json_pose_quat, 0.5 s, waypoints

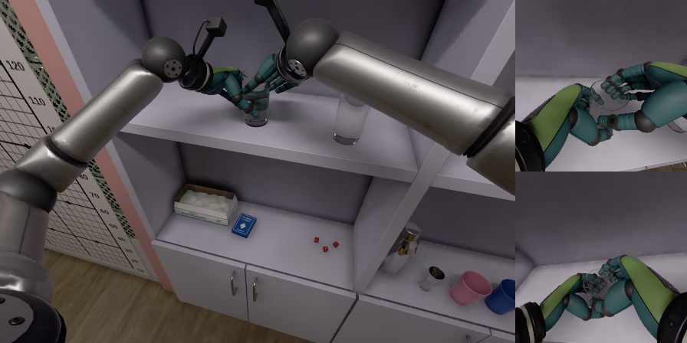R 598 312 617, 0 73 -68, 100 -1 0, 53, tips 15 16 124, 21 84 125, 5 85 125, -12 81 121, -28 88 110. L 601 314 564, 27 -63 -73, -92 -40 1, 51, tips 15 -15 124, 20 -80 125, 4 -81 125, -12 -75 122, -28 -76 109. Camera 122 41 858, 65 36 -67, 49 -87 0
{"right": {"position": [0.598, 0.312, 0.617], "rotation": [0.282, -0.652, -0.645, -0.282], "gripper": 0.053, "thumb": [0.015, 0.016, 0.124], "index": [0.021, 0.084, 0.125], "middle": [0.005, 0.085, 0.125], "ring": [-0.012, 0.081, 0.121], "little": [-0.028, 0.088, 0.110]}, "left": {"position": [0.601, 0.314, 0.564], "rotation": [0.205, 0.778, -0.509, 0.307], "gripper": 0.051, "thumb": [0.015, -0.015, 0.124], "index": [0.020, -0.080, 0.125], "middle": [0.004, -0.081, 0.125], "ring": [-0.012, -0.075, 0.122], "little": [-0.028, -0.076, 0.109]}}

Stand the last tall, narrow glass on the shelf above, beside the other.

{"right": {"position": [0.600, 0.314, 0.611], "rotation": [0.283, -0.654, -0.643, -0.281], "gripper": 0.060, "thumb": [0.015, 0.014, 0.124], "index": [0.022, 0.089, 0.125], "middle": [0.005, 0.090, 0.125], "ring": [-0.012, 0.085, 0.121], "little": [-0.028, 0.091, 0.109]}, "left": {"rotation": [0.205, 0.778, -0.508, 0.307], "gripper": 0.057, "thumb": [0.014, -0.011, 0.124], "index": [0.021, -0.083, 0.126], "middle": [0.004, -0.084, 0.126], "ring": [-0.013, -0.079, 0.122], "little": [-0.028, -0.080, 0.109]}}
